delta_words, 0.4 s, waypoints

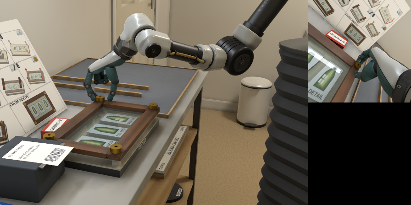R -138 367 1014, 0 100 1, -98 0 18, 31, tips 14 24 124, 23 70 125, 6 70 125, -9 40 65, -21 38 58. Base. Camera 434, 1 35 94, 100 -3 0

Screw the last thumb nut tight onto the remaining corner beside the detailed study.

R left 4 up 1 near 1 tipaway 0 open 1t501500501i500500500m500500500r500500500l500501501 B500500500
